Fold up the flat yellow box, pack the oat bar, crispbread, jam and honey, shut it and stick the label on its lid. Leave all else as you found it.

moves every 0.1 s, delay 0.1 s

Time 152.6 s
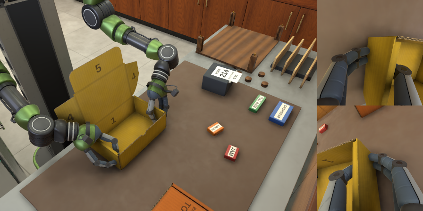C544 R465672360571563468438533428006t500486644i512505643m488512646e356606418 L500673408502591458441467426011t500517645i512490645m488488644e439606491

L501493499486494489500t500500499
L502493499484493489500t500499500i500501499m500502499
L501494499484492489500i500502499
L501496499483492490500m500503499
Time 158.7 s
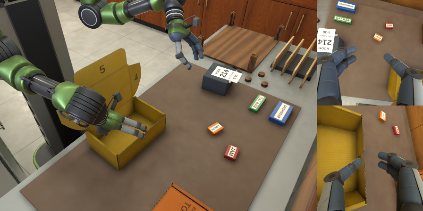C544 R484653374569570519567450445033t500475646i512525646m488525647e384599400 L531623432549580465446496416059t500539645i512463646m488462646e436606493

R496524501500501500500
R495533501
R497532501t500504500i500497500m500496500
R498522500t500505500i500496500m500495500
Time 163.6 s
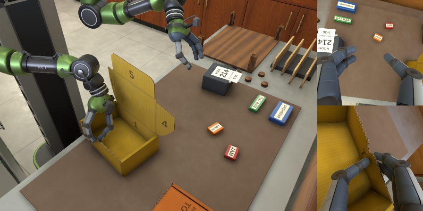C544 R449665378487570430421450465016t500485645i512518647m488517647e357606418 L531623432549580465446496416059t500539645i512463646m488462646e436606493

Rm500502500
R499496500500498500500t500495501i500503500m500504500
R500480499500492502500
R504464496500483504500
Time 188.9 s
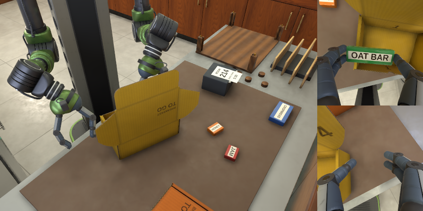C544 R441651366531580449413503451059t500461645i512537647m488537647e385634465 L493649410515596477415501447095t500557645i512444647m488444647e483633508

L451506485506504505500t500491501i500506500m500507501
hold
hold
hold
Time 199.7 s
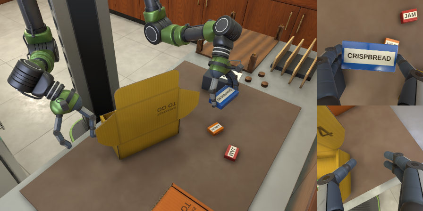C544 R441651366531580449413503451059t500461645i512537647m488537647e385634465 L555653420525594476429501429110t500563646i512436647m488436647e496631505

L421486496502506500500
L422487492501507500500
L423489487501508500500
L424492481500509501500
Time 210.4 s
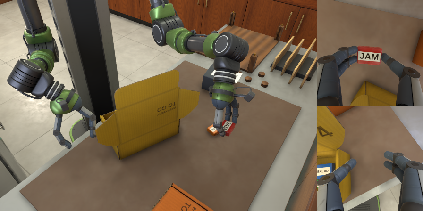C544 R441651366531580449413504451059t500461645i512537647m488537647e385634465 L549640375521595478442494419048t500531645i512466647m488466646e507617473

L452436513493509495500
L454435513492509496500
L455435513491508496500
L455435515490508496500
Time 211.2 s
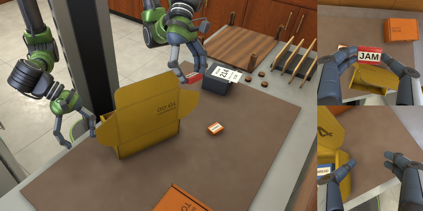C544 R441651366532580449413504451059t500461645i512537647m488537647e385634465 L518598384525584453427485434047t500531645i512466647m488466646e498620474

L439487537492510500500
L440514533498510501500
L444535525504509503500
L452553515510508503500
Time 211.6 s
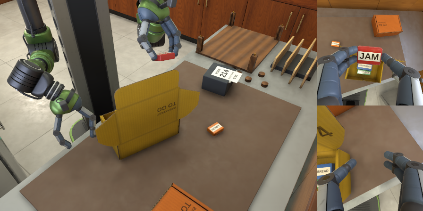C544 R441651366532580449413504451059t500461645i512537647m488537647e385634465 L499594395520580443420480444047t500531645i512466647m488466646e489626484

L459563506513507504500
L467570499516506503500
L472573494517505502500
L476575492518504501500
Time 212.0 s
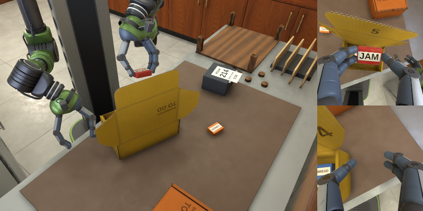C544 R441651366531580449413504451059t500461645i512537647m488537647e385634465 L485615397513588455416485447047t500531645i512466647m488466646e484630492

L478575492518504501500
L480576494518503501500
L482572496517503500500
L487551499512502500500
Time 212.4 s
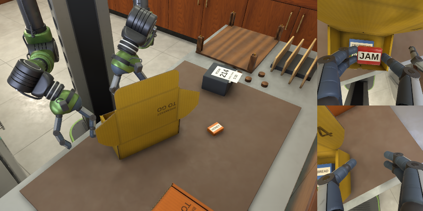C544 R441651366531580449413504451059t500461645i512537647m488537647e385634465 L478641394511596474414496449047t500531645i512466647m488466646e482630493

L493527500
hold
hold
hold
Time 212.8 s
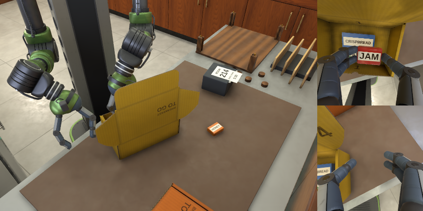C544 R441651366532580449413504451059t500461645i512537647m488537647e385634465 L475651394510598482413500450047t500531645i512466647m488466646e482630493

L500499501500500500500
L500507501
L500523500
L500537500
L500543501
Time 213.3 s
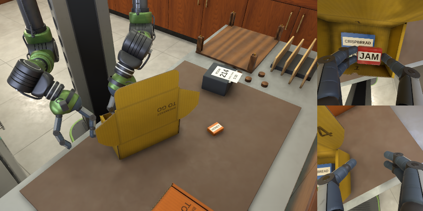C544 R441651366532580449413504451059t500461645i512537647m488537647e385634465 L475655394510598482413500450047t500531645i512466647m488466646e482630494

L501540501
L500533502
L500523502t500496500i500505500m500502500
Lt500501500i500501500m500501500
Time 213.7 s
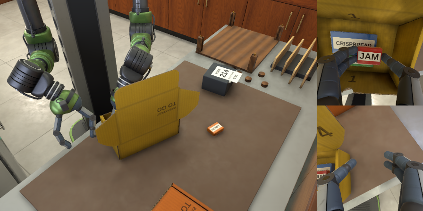C544 R441651366532580449413504451059t500461645i512537647m488537647e385634465 L475668394510598482414500450048t500531645i512466647m488466646e482631497

Lt500502500i500498500m500498500
L500500501t500502500i500497500m500497500
Lt500503500i500496500m500495500
Lt500506500i500495500m500494500
Lt500506500i500497500m500493500
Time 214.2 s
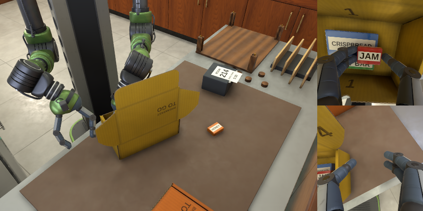C544 R441651366532580449413504451059t500461645i512537647m488537647e385634465 L475670394511598482413500450054t500534645i512463647m488464646e482631498

hold
Lm500495501
Lm500496501
hold
hold
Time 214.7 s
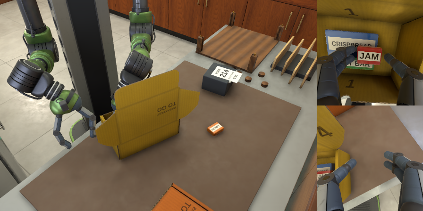C544 R441651366532580449413504451059t500461645i512537647m488537647e385634465 L475670394511598482414500450063t500539645i512461647m488458647e482631498

L501478501
L502456501
L506438504499500500500m500502500
L513439510498499501500m500504500
L530456524495496501500
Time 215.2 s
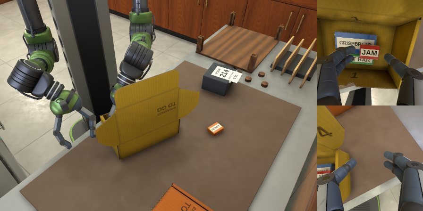C544 R441651366532580449413504451059t500461645i512537647m488537647e385634465 L476656394510598481413500450063t500539645i512461647m488457647e482630495

L548473536492494502500t500505501i500496500m500499500
L563488543491492502500
L570493542491491501500t500504500
L574498535493491500500
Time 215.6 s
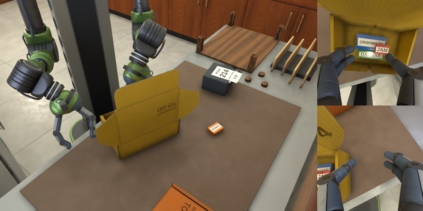C544 R441651366532580449413504451059t500461645i512537647m488537647e385634465 L492647405510596474417493445068t500543646i512458647m488458647e484633507

L577501527497492500500
L579504518501494500500
L581507512504497501500
L581508507505500501500
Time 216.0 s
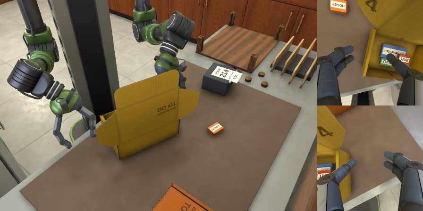C544 R441651366532580449413504451059t500461645i512537647m488537647e385634465 L517647414511595471422490438070t500544645i512457647m488457647e488633508

L581509503505501502500
L579511493504502502500
L572514481504502500500
L551520466506503497500
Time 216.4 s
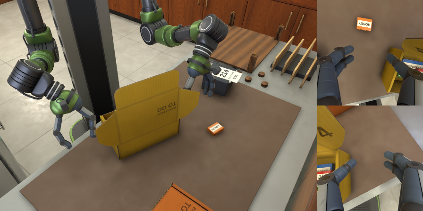C544 R441651366532580449413504451059t500461645i512537647m488537647e385634465 L544651413508597476422491439070t500544645i512457647m488457647e502628497

L528526456507504495500
L510536464506503495500
L501542479
L498534494
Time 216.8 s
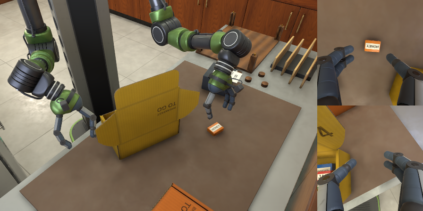C544 R441651366531580449413503451059t500461645i512537647m488537647e385634465 L555661401511598483419499441070t500544645i512457647m488457647e509623487

hold
L498506501
hold
hold
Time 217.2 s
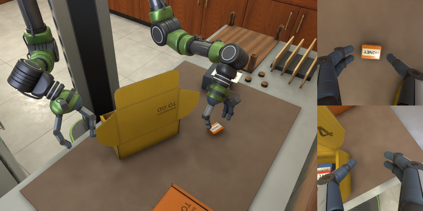C544 R441651366531580449413503451059t500461645i512537647m488537647e385634465 L555668401512598483419500441070t500544645i512457647m488457647e508624487

hold
L498515500
L497529500t500496500i500504500m500504500
L497529500500499500500t500495500i500505500m500505500
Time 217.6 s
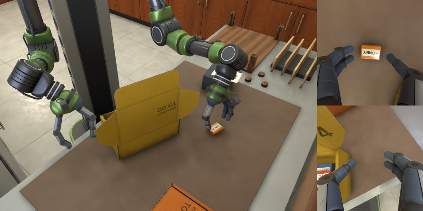C544 R441651366531580449413504451059t500461645i512537647m488537647e385634465 L554670400512598483419500441070t500544645i512457647m488457647e508624487

Lt500495500
Lt500495500i500505500m500505500
L499500501t500495500i500505500m500505500
Lt500495500i500505500
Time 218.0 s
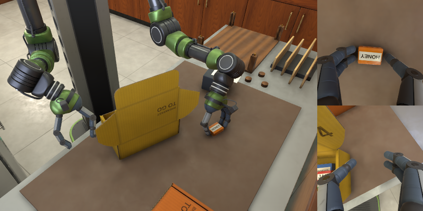C544 R441651366531580449413503451059t500461645i512537647m488537647e385634465 L554676400512598483420500441059t500538645i512463647m488461647e507624488

Lt500495500i500505500m500505500
L499500501500500500500t500495500i500505500m500505500
Lt500495500i500505500
Lt500501500i500501500m500505500
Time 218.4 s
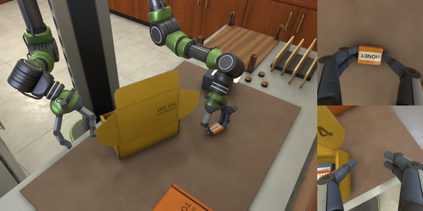C544 R441651366531580449413503451059t500461645i512537647m488537647e385634465 L554676400512598483419500441051t500533645i512467647m488463647e507624488

Lt500501500m500505500
Lm500506500
hold
Lm500506500
hold
Lm500506500
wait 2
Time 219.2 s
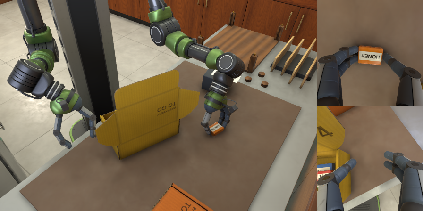C544 R441651366531580449413503451059t500461645i512537647m488537647e385634465 L554676400513598484419500441050t500534645i512468647m488467647e507624488

L499501500t500497499i500503499m500503499
Lt500493499i500505499m500506499
Lt500490498i500508498m500509498
hold
Lm500510498
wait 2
L499477501
L499456504
L499443519495497501500
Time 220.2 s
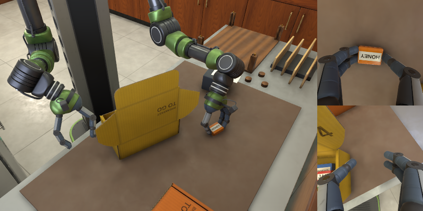C544 R441651366531580449413503451059t500461645i512537647m488537647e385634465 L554673400512598484419500441047t500533645i512468646m488468647e507624487

L494446536492495503500
L476455542491495502500
L456461537493497501500
L437470523496499499500
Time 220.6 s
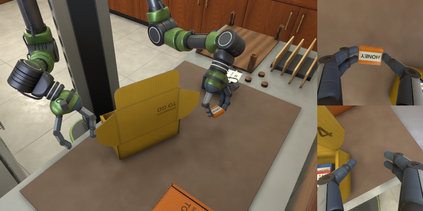C544 R441651366532580449413503451059t500461645i512537647m488537647e385634465 L550656410512596476422494437047t500533645i512468646m488468647e501629498

L426477511498502499500
L421484502499504498500
L420489497500507498500
L421495492501508499500
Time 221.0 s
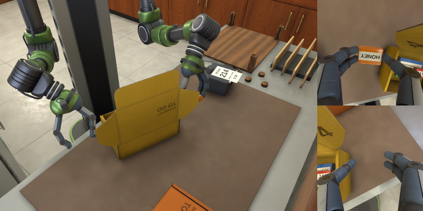C544 R441651366531580449413504451059t500461645i512537647m488537647e385634465 L526648413513595473421494439047t500533645i512468646m488468647e489632506

L423500487503509499500
L426507478507509500500
L432510472510508501500
L452509476
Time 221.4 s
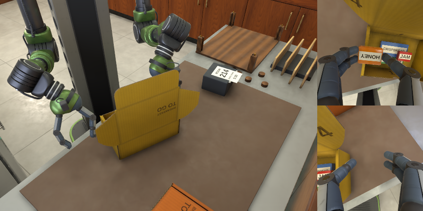C544 R441651366531580449413503451059t500461645i512537647m488537647e385634465 L501649408512596477415498447047t500533645i512468646m488468647e486632503

L474505487505503501500
hold
hold
hold
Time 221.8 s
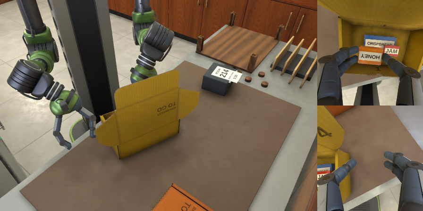C544 R441651366532580449413504451059t500461645i512537647m488537647e385634465 L492651403511598482413501450047t500533645i512468646m488468647e485631499

hold
hold
hold
L501500500
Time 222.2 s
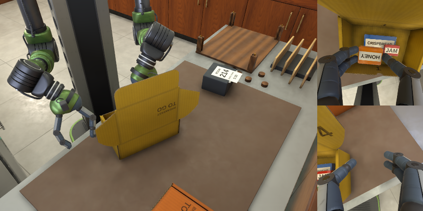C544 R441651366532580449413504451059t500461645i512537647m488537647e385634465 L492651404511598482413500450047t500533645i512468646m488468647e485631499

hold
L501500501
hold
hold
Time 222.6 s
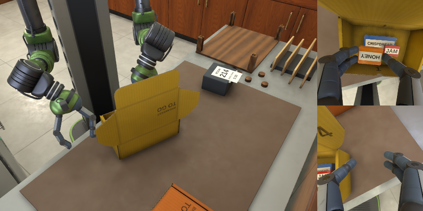C544 R441651366532580449413504451059t500461645i512537647m488537647e385634465 L492651403510598482413500450047t500533645i512468646m488468647e485631499

L500515501
L500531501
L500543501
L500543501
L500536501
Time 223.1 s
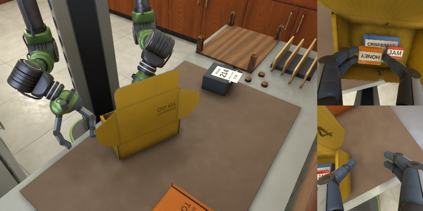C544 R441651366532580449413504451059t500461645i512537647m488537647e385634465 L492661403510598483413500450047t500533645i512468646m488468647e485632503

L500528501t500494499i500505499m500506499
L500516501t500498500i500502500m500502500
L500508501t500501500i500499500m500499500
Lt500502500i500498500m500498500
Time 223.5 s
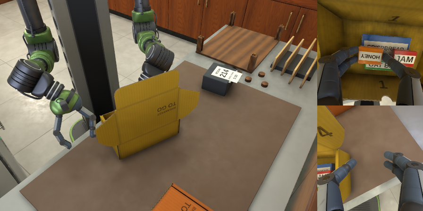C544 R441651366532580449413504451059t500461645i512537647m488537647e385634465 L492670403510598482413500450048t500534645i512468646m488468647e484633505

Lt500503500i500496500m500497500
Lt500504500i500496500m500496500
Lt500505500i500495500m500495500
hold
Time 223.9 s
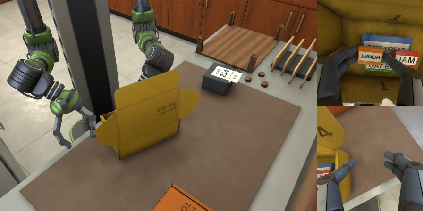C544 R441651366532580449413504451059t500461645i512537647m488537647e385634465 L492670403510598482413500450055t500537645i512464646m488464647e484633505

hold
hold
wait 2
R505479503510510490500t500501500i500499500m500499500 L500477501
R511458505521520479500t500508499i500494499m500494499 L501456501499500500500t500496500i500504500m500504500
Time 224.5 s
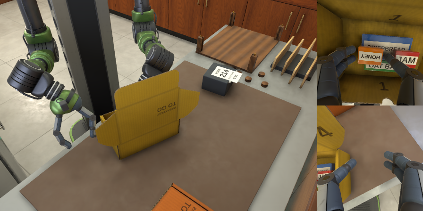C544 R441651366532580449413504452059t500461645i512537647m488537647e385634465 L492670403510598482413500450061t500540645i512462646m488461647e484633505

R517438507530527470500t500503500i500496500m500497500 L506440501497500499500t500488500i500512500m500512500
R520432508533527467500t500507499i500495499m500495499 L512442503492499497500t500488500m500512500
R523430504534525465500t500514497i500488498m500488498 L525458505480500492500t500488500i500512500m500512500
R525432500535523464500t500500501i500500501m500499500 L536479511469500486500t500497500i500502500m500502500
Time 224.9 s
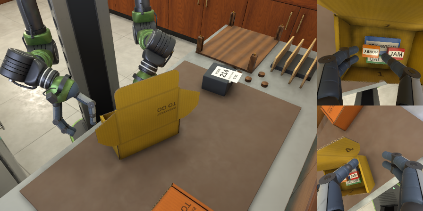C544 R446632368545582465411543485048t500467645i512532646m488533646e387634459 L495652403512597477414499450041t500530645i512471647m488471647e485632504

R528436496536520464500t500496501i500503501m500502501 L540501525466500481500t500494499i500505499m500505499
R530443496538517465500i500506501 L536515538470499480500t500499500i500501500m500501500
R535454501542512467500 L524515534481499485500t500497499i500503499m500504499
R542466508544507469500 L512510521490499491500t500499500i500502500m500502500
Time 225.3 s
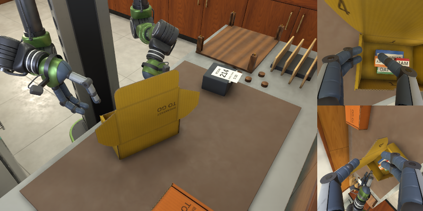C544 R456611368570569484436571529048t500467645i512533647m488532646e389633450 L507652411529579446413498450032t500525645i512476646m488476646e477633530

R555482516542500471500m500501500 Lt500498500i500501500
R562495521537496474500 Lt500495499i500503499m500503499
R549501518524495481500 Lt500500501i500500501m500501500
R527501512513497490500 Lt500497500i500503500m500503500
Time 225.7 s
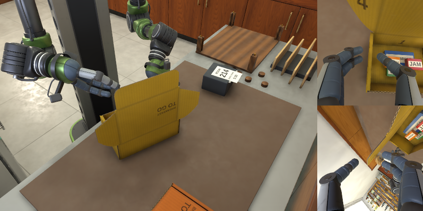C544 R475605373589544512459566563050t500466645i512533647m488533647e392632449 L509653413534574442413500450026t500521644i512478646m488478646e476633533

R508500506504499496500 Lt500502501i500500501m500499501
hold
hold
hold
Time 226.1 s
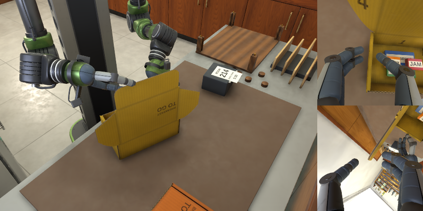C544 R479605375591538516462564567050t500466645i512533647m488533647e392633450 L509653414534574442413500450027t500523645i512478647m488478647e476633533

R499508502 L500510500t500501500
R498516503 L499521500
R497522505 L498530500
R496523505 L498530500t500496500i500504500m500504500
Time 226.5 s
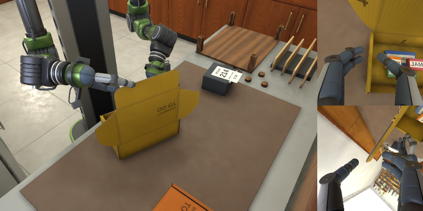C544 R479608375591538516462564567050t500466645i512533647m488533647e391633452 L509657413534574442413500450028t500523645i512478647m488478647e476633534

R497516504t500505499i500496499m500496499 L499522501t500495500i500505500m500505500
R497509503499500500500t500503500i500497500m500497500 Li500505500m500505500
R498502503t500504500i500496500m500497500 Lt500495500i500505500m500505500
R498499503t500511498i500491499m500491499 Lt500495500i500505500m500505500
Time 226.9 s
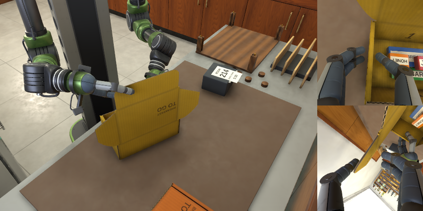C544 R478613376591538516462564566044t500469645i512531646m488530646e390633454 L509664413534574442413500450019t500519645i512482647m488482647e475633535

R499498504499500499500t500504500i500495500m500496500 Lt500495500i500505500m500505500
R499499503t500504500m500496500 Lt500495500i500505500m500505500
R498499503t500510497i500492498m500492498 Lt500495500i500505500m500506500
R498499503499500500500t500513496i500490497m500489497 Lt500501500i500505500m500506500
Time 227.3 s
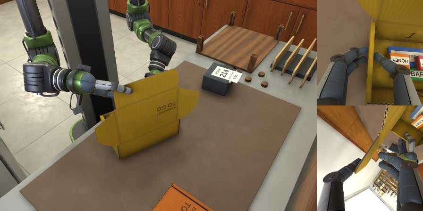C544 R477613377591538515462565566033t500475645i512525646m488525646e389633455 L509664413534574442413500450009t500514646i512488647m488488647e475633535

R498499503t500518493i500485496m500485496 Lt500501500i500501500m500503500
R498499504499500500500m500490497 Lt500490496i500507497m500507497
R498499503499500499500i500492498m500493498 Lt500480491i500512494m500512494
R498498503t500508497i500490497m500495499 Lt500474486i500517491m500517491
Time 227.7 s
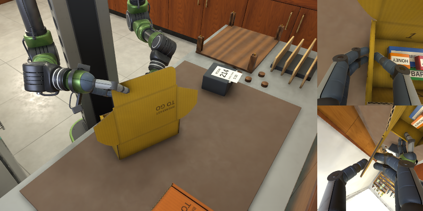C544 R477613378591538515462566565008t500489640i512516644m488511642e389633456 L509664413534574442413500450005t500513645i512490647m488491647e475633535

R498498503t500510497i500487496m500494499 Lt500476487m500517491
R498498503499500499500t500512496i500485495m500493498 Li500517492m500518491
Ri500484495
R499499503498500499500t500512496i500482494m500495499
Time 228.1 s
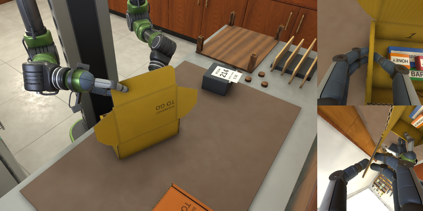C544 R476613378592537515463566565002t500492640i512516645m488505641e389634457 L509664413534574442413500450003t500511645i512491646m488491646e475633535

R499499503t500512495i500481493
R498498503i500481493m500495499
R498498503t500514494i500480492m500494498
R497499504498500499500
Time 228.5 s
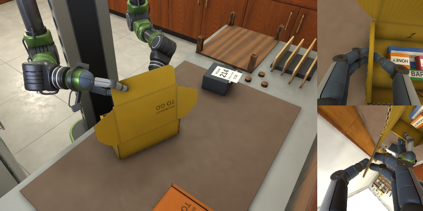C544 R476613379592537514463567564001t500492641i512515645m488505642e388634458 L509664413534574442413500450003t500511645i512491646m488491646e475633535

R495502510492500496500i500480492
R491506516486500492500t500515493i500479491m500493497
R491510517481500489500
R493513514480500488500
